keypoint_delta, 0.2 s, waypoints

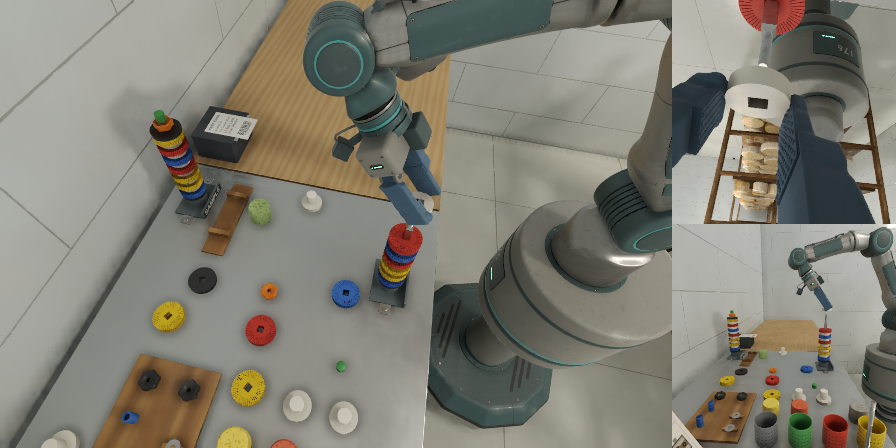R 155 419 341, 57 81 -12, 34 -10 93, 40. Camera 714, 3 83 55, 100 -4 0

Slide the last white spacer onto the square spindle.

R500521500504499513495502487
